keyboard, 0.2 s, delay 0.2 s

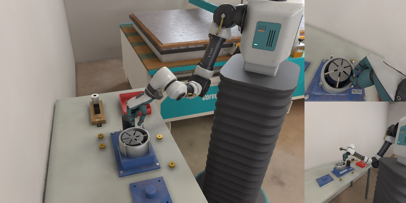R -71 602 796, -5 99 -11, -100 -5 4, 2, tips 15 34 124, 16 60 125, 6 44 74, -10 40 66, -22 39 59. Base. Camera 754, 0 53 85, 100 1 0

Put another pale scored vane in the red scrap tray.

> d6 s6 i1 q17
